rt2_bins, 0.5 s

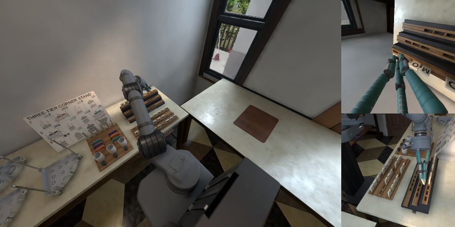R 763 -282 179, 20 -61 -77, -72 44 -53, 11. Base. Camera -1 118 824, 49 -42 -76, -65 -76 0

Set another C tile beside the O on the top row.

0 140 127 115 128 125 128 239 128 128 128
